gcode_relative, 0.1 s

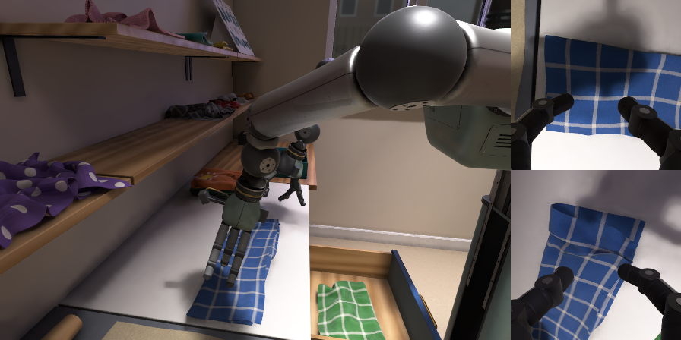R 540 -110 877, 39 2 -92, -84 -42 -36, 40, tips 0 -30 145, 23 103 129, 0 28 147, -23 99 132. L 601 240 880, 29 1 -96, 8 -100 2, 40, tips 0 30 145, 23 -102 129, 0 -28 147, -23 -103 129. Base. Camera 445 797 1268, 16 -93 -32, -98 -18 2

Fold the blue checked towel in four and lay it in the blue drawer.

T1 G91 G1 X0.2 Y1.5 Z-0.5 A1.6 B0.1 C-3.7 S40.5
T2 G91 G1 X2.3 Y-2.6 Z0.0 A0.0 B0.5 C-0.2 S40.6
